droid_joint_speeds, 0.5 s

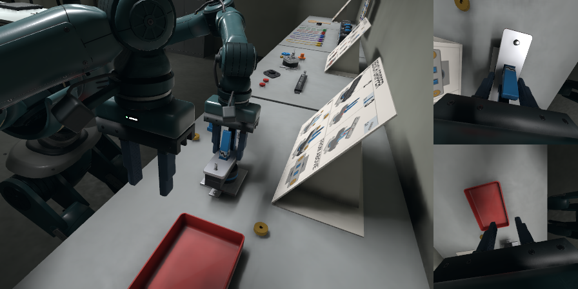R joints 131 73 -103 115 -68 108 -36, 353 -337 179, 0 0 -100, -98 18 0, 40. L joints 111 -2 -103 78 -66 82 -24, 429 -89 83, 0 -1 -100, -98 18 0, 47. Torso joints 261. Base. Camera 485 -604 428, -13 83 -54, 98 20 7

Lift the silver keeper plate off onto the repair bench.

[0.00, 0.00, 0.00, 0.00, 0.00, 0.00, 0.00, 0.64, 0.14, 0.00, 0.13, -0.11, 0.11, 0.19, -0.06, 0.66, 0.000, 0.000, 0.000, 0.000]
